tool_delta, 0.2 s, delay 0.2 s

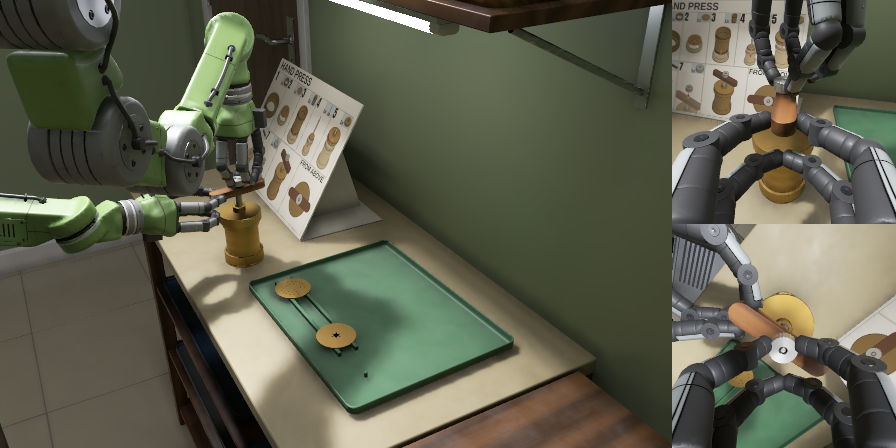R -188 510 1143, 0 100 0, 27 0 96, 17, tips 19 -16 145, 18 16 145, -18 5 142, -18 -6 142. L -243 551 1115, 77 20 61, 62 0 -78, 16, tips 18 16 146, 18 -16 146, -18 -6 142, -18 5 142. Base. Camera 683, -2 47 88, 100 3 0

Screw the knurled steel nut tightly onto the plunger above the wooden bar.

R499495501500500540484t500519491i500473486m500482490r500518490 L499499499500500500485t500482492i501525488m500513493r500487493 B500500500
